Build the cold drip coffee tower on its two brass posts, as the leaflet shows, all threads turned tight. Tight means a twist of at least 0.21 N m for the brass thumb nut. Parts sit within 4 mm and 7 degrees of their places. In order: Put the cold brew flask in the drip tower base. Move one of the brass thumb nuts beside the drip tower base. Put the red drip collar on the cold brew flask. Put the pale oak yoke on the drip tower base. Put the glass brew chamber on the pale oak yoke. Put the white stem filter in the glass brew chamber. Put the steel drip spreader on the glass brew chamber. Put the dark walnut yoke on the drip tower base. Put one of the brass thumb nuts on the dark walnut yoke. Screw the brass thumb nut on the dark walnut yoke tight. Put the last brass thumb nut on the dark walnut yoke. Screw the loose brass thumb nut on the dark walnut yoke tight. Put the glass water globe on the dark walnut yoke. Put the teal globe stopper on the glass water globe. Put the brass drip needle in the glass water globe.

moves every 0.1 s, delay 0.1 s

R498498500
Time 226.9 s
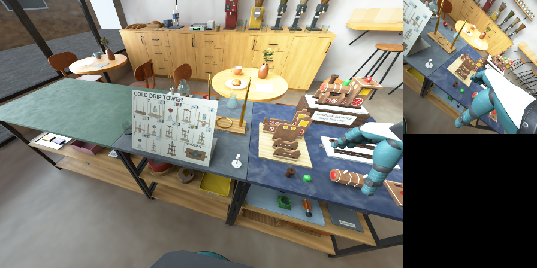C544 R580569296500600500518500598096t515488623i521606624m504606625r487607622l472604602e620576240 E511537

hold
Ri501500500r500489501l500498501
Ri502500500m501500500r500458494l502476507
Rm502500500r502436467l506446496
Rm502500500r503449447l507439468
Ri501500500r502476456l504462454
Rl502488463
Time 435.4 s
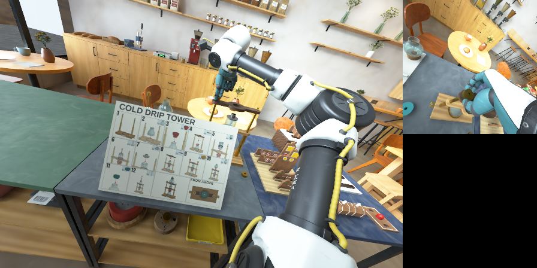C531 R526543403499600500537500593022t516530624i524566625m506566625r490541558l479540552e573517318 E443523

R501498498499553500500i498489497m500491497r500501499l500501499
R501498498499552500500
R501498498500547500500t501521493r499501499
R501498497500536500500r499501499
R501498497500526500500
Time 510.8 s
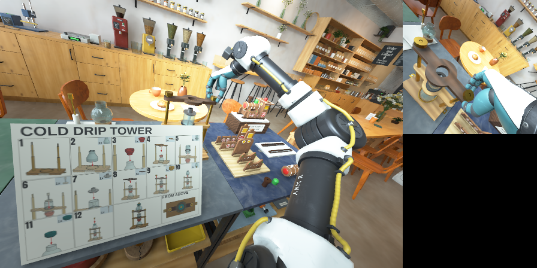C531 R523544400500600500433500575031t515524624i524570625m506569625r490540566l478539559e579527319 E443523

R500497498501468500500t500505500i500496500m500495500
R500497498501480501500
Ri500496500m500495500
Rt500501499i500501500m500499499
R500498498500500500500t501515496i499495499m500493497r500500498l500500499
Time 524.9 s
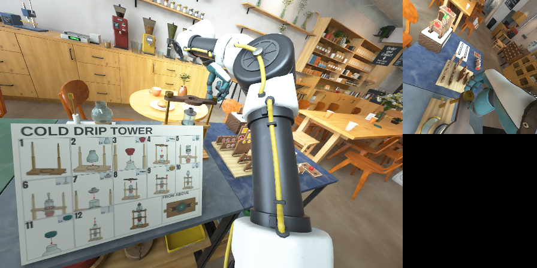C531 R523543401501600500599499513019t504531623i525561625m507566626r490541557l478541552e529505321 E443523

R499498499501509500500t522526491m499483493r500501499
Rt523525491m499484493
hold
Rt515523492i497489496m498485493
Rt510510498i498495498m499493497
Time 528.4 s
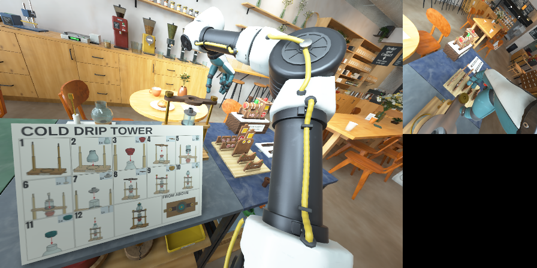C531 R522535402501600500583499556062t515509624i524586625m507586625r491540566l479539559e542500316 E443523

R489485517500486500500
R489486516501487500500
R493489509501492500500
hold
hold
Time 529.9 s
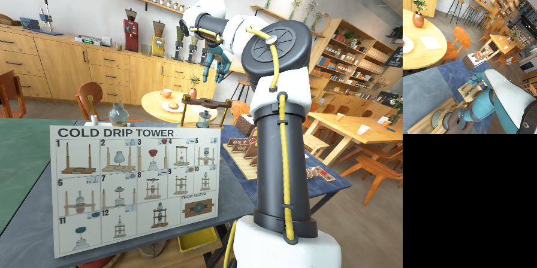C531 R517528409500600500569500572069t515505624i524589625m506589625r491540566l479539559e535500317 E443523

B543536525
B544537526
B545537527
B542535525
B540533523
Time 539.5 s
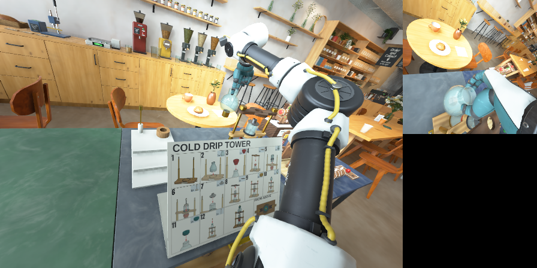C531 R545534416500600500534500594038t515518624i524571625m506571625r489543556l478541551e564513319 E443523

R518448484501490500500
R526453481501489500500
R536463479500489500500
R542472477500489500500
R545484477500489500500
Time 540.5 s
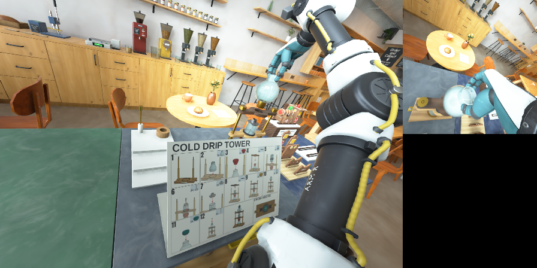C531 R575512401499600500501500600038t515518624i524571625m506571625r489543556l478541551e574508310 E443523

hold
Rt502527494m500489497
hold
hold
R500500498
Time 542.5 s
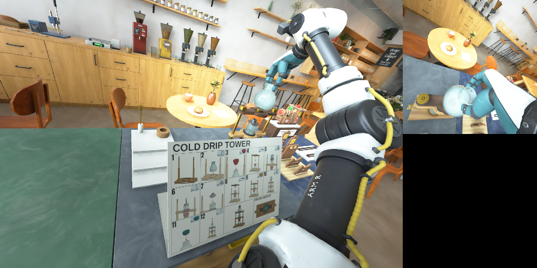C531 R576521402499600500500500600038t514518624i523571625m507571625r489543556l478541551e582518312 E443523

R499504498t501507499i500496499m500497499
Rt500499500i500501500m500501500
Rt500497500i499503500m500503500
Rt500495500i499505500m500505500
Rt500491500i500512500m500513500r500499502l500500503
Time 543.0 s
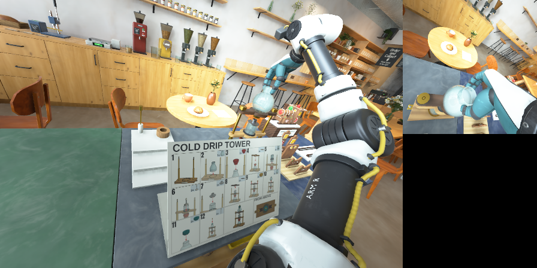C531 R576523402499600499500501600044t514515624i523574625m507573625r489543556l478541551e584523313 E443523

Rt501493500i501510500m500511500r500498506l500499503
Rt501497500i501506500m500506500r500499504l501498506
Rt501501500l500499504
Rr501498503l500500503
Rt500501500r501498504l500500502
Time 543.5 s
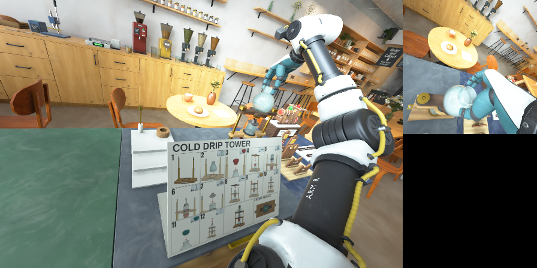C531 R576523402499600499500501600060t515509624i524584625m507584625r490541561l478540557e584523313 E443523

hold
Rr500501503l501499502
hold
hold
R500493498
R500487498t500494500i500506500m500506500
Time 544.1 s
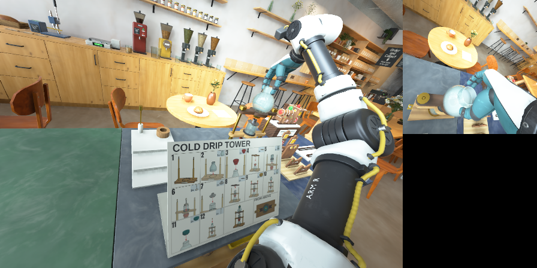C531 R576523402499600499500501600059t515510624i524584625m507584625r490540566l479539559e584523313 E443523

R500483497t500491500i500509500m500509500
R500483497
R500488498
hold
hold
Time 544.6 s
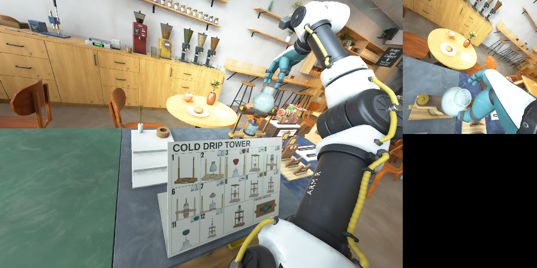C531 R576516402500600499500501600077t515501624i524593625m507592625r490540566l479539559e579514311 E443523

hold
R501498497
R501492496e501496500
R502483496e504487499
R503474496501500501500e506477498
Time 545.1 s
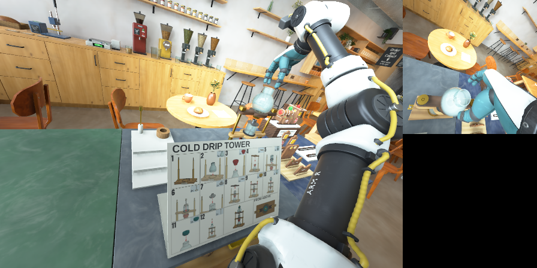C531 R575516402499600499500501600077t515501624i524593625m507592625r490540566l479539559e579515311 E443523

R502472496e503472499
R500473498500500500500e497470499
R498475500e496471500
R497480500e501477501
R497488500500500499500e507486502
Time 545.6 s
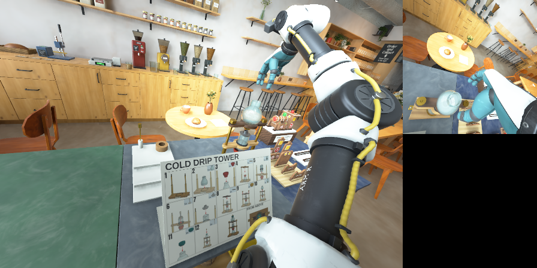C529 R567518407499600500499500600077t515501624i524593625m507592625r490540566l479539559e572515315 E443523

R497496500
hold
hold
hold
hold
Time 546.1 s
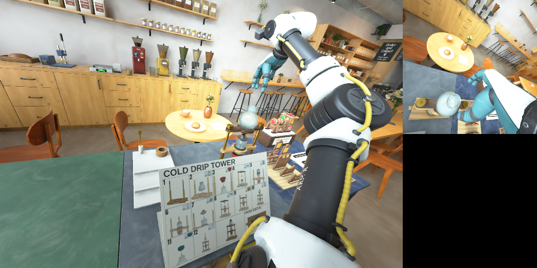C528 R564521409500600500499500600077t515501624i524593625m507592625r490540566l479539559e571516317 E443523

R493503494500503500500
R484509490500507499500
R473516488500511498500
R464522486499514497500
R458529487499517497500
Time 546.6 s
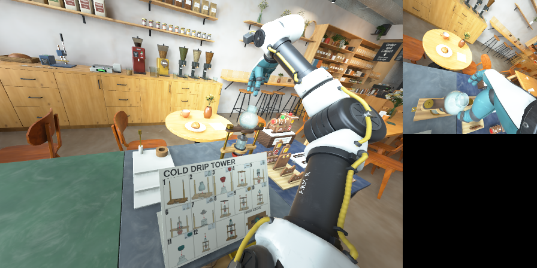C528 R555526406502600500511500599077t515501624i524593625m507592625r490540566l479539559e575523318 E443523

R456533488499518497500
R457538491499518497500
R459540492498519497500
R461542493498519497500
R464543493498519497500
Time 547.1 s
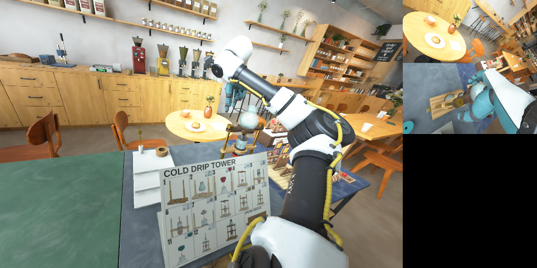C528 R534546401507600496543500591077t515501624i524593625m507592625r490540566l479539559e573531324 E443523

R466545493498518498500
R469546492498518498500
R472547490498518498500
R475549488499519498500
R479549485498519498500
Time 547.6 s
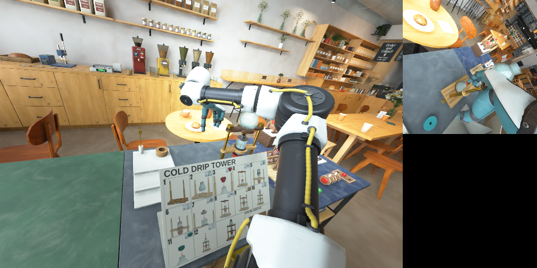C528 R518571397510599490570500572077t515501624i524593625m507592625r490540566l479539559e559520327 E443523

R483550482498518499500
R487550480498518499500
R492550477497518499500
R497550475497518499500
R502549474497518499500
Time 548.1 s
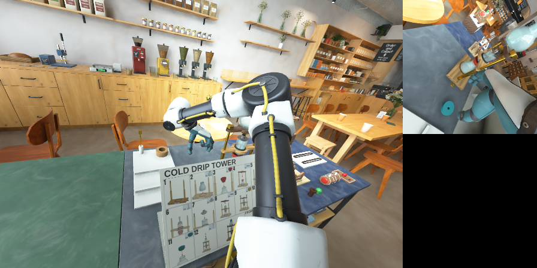C528 R511599387509598482589500545077t515501624i524593625m507592625r490540566l479539559e540517331 E443523

R504546477497517499500
R505543480497515499500
R504533487498511500500
R503523493499508500500
R502511497
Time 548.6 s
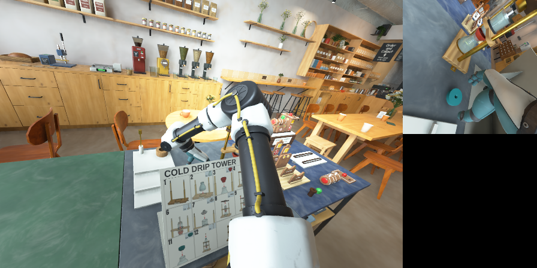C528 R512621377505597476598500520077t515501624i524593625m507592625r490540566l479539559e531524335 E443523

R501503498500502500500
hold
hold
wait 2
R500497500
hold
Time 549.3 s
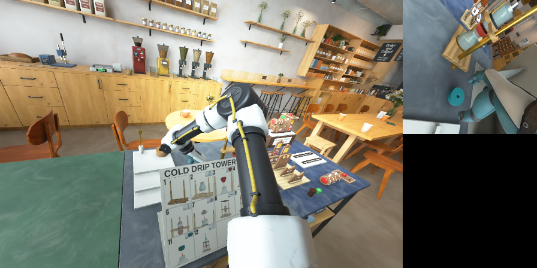C528 R512624377504597476599500517077t515501624i524593625m507592625r490540566l479539559e528525336 E443523

hold
hold
R501506499
R502515498500499500500
R502521498
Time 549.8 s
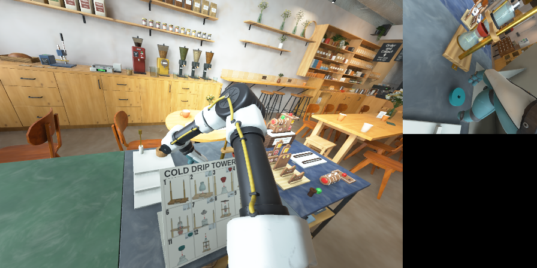C528 R513626378504597476599500517077t515501624i524593625m507592625r490540566l479539559e527526336 E443523

R501522498t500506500i500494500m500494500
R501518499t500512500i500488500m500488500
R501513499t500512500i500488500m500488500
R500506499t500511500i500488500m500488500
Rt500510500i500495500m500495500
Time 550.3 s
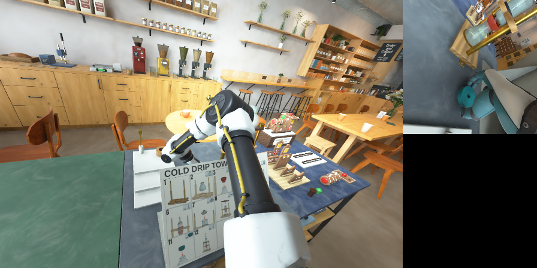C528 R513636377505597476598500518054t515512624i524581625m507581625r490540566l479539559e522530338 E443523

Rt500503500i500495500m500495500
Rt500500499i500498500m500498500
Rt500506499i499495499m499494498r500500498l500500499
R501499498t501515498i499493499m499492498r500500497l501500497
Rt501517498i499493499
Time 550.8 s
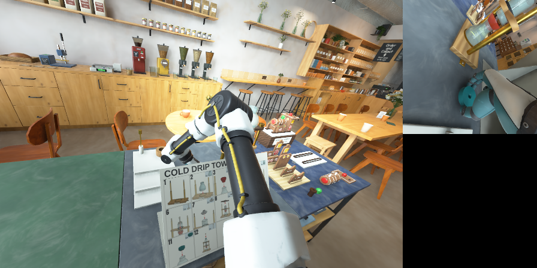C528 R513636377504597476598500518047t515514624i524575625m506576625r490540565l479539559e521531338 E443523

Rt501519497i499492499m500491498r500500497
Ri499491499r500500497l500500498
Rm500490498l500500498
R500496499r500500497l500500498
R500488499l500501498
R500476500500499500500r499500497l500501498
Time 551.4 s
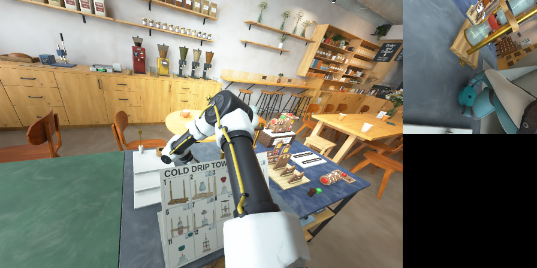C528 R513636377504597476598500518045t515516624i523575626m506576625r491540560l479539554e522531338 E443523

R500463503500496500500
R499453508500494500500r500501498l500501498
R498447513500492500500
R498445517500492500500
R500443518500492500500r499501499l500501499
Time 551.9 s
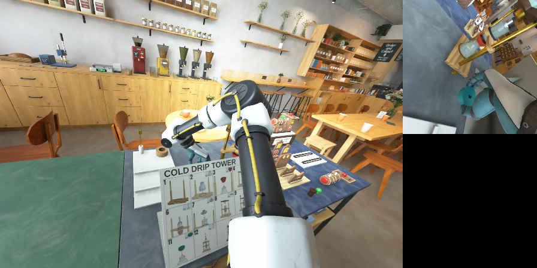C528 R512615382506597476596500527045t515516624i523575626m506576625r490541557l478541552e530523335 E443523

R502443517500492500500
R504443514500491499500
R507443511500492499500r500502499
R512443509500492500500
R516444507500492500500
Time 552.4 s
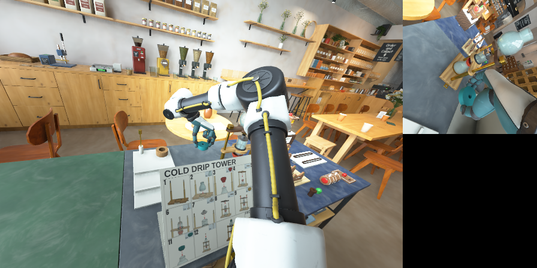C528 R514586390510597477591500541045t515516624i523575626m506576625r490543556l478542551e536515330 E443523

R520444506500492500500
R522446505500493500500
R526448505500493500500
R529450505501493499500
R533452506501493499500
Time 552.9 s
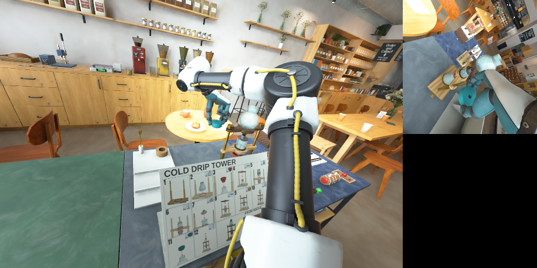C528 R526558395513597479585501553045t515516624i523575626m506576625r490543556l478542551e547511325 E443523

R535454507500493500500
R538457509500493500500
R541460511500494500500
R543465514500494499500
R544470516501494499500
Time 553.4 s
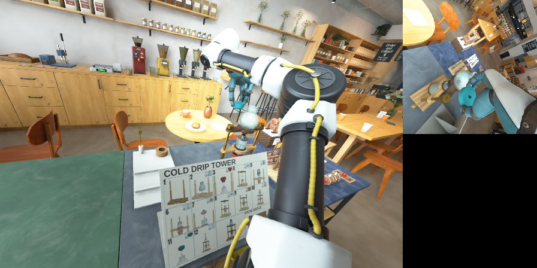C528 R545536400515597480578501563045t515516624i523575626m506576625r490543556l478542551e554510322 E443523

R540481516501494499500
R535491515501495500500
R523503511501496500500
R513510506501497499500t500518497
R505509501
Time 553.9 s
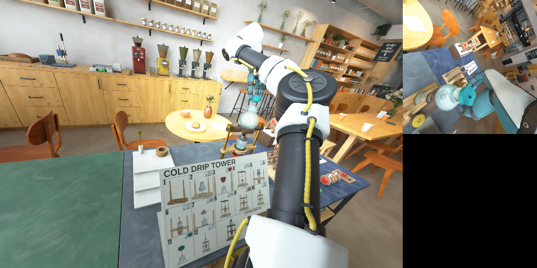C528 R562532409516597482572501569045t515516624i523575626m506576625r490543556l478542551e554513324 E443523

hold
R499499497
hold
R500499498
R501501498
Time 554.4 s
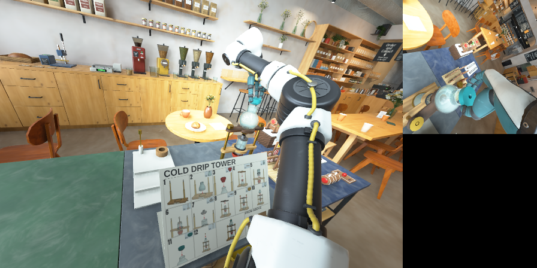C528 R563534409518597483571500570045t514516624i523575626m506576626r490543556l478542551e557515325 E443523

R500504498501500500500
R500505498
R500505498
R501505498
R500505498
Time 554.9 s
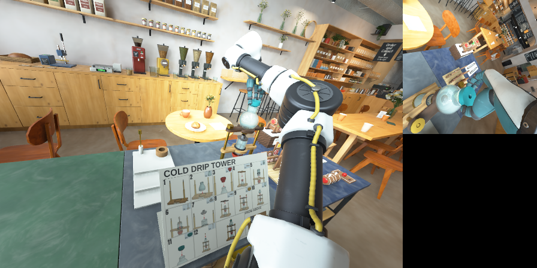C528 R563537409518597483571499570045t514516624i523575626m506576626r490543556l478542551e559517325 E443523

R500505498
R500505497
hold
hold
R500499498
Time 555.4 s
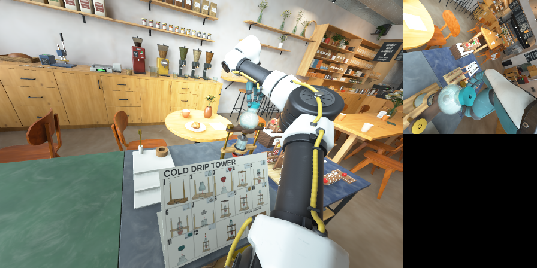C528 R563539409518597483571499570045t514516624i523575626m506576626r490543556l478542551e561520325 E443523

hold
Rt501514498i500494499m500493498
Rt501505500i500498500m500497500
Rt500499500i500501500m500501500
Rt500497500i500503500m500503500
Rt500495500i500505500m500505500
Rt501489500i500513500m500512500r500498504l500498504
Rt501492500i500510500m500509500l500499503
Rt501496500r500498507l501498506
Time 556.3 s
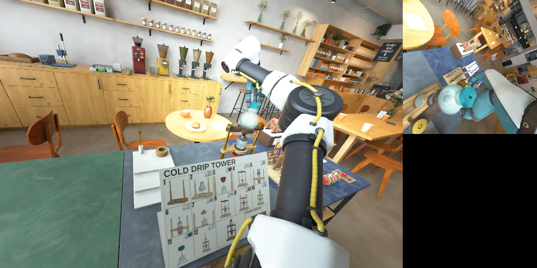C528 R563539409518597483571499570063t514507625i524584626m506585626r490542558l478541553e561520325 E443523

Rr500500504l501500503
Rr500500504l500500503
Rt500501500r500500502l500500502
R500497498r500500502
R500496498r500500502
R500489497l501500501
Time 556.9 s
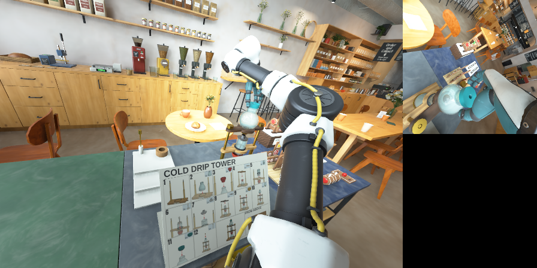C528 R563539409518597483571499570067t515506624i524588626m506588626r490541564l478540558e561519325 E443523

R500483498t500506500i500495500m500494500r500499501l501499501
R497480499501498500500t500512500i500489500m500488500
R493483502502495501500i500489500
R485487505502491503500t500504500i500499500m500498499
R477491507503489504500t500502500i500497500m500498500
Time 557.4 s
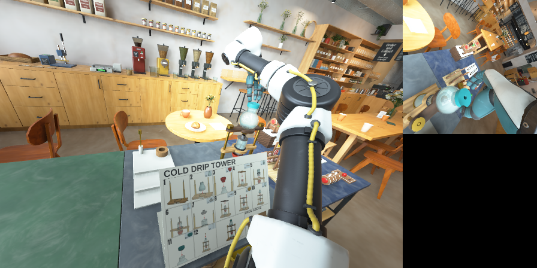C528 R561532410518597485569499572048t515515624i524578626m506578626r490540566l479539559e556514324 E443523

R469496505504487504500t500503499i500496499m500496499
R466501501504486505500t501510499i499492499m500492499r500500497l500501498
R470503498503488505500t500503500i500498500m500498500r500501500l500501500
R477504498502491504500t500498500i500502500m500502500r500500501l500500501
R487502498501495502500
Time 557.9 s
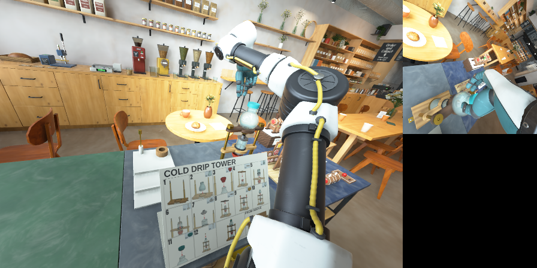C528 R546532413513599493552499586035t515523624i523573625m506572625r490540564l479539558e556511322 E443523

R495500498t500497500m500502500
hold
hold
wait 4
R501499497
hold
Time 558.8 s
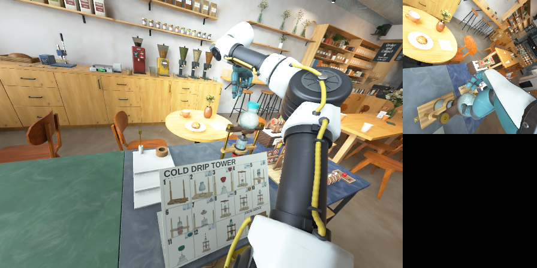C528 R543533413511599494548499588043t515518624i524576625m506576625r490540566l479539560e557511322 E443523

hold
hold
R500498498 B499499504
B498498515
B495495531
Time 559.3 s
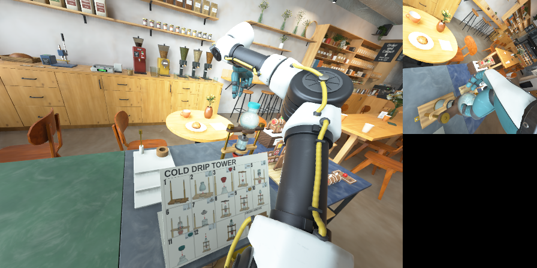C528 R543533413511599494548499588043t515518624i524576625m506576625r490540566l479539560e558512322 E443523

B493492547
B491490559
B490489567
B489488571
B490488569
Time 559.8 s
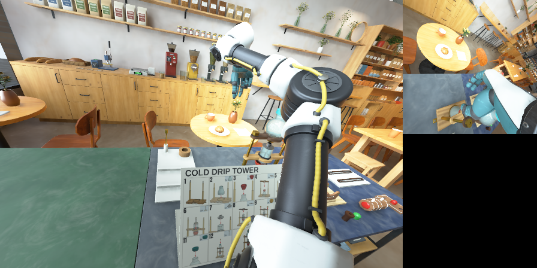C528 R543533413511599494548500588043t515518624i524576625m506576625r490540566l479539560e559512321 E443523

B491489565
B492491555
B493493542
B496495526
hold
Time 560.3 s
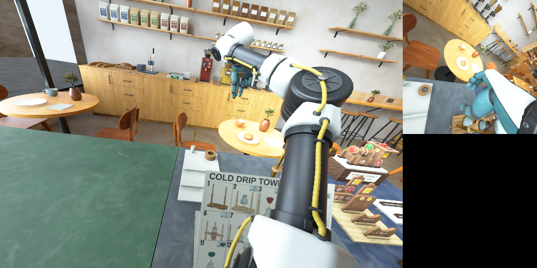C528 R543533413512599494548499588043t515518624i524576625m506576625r490540566l479539560e557511321 E443523

hold
hold
hold
hold
hold
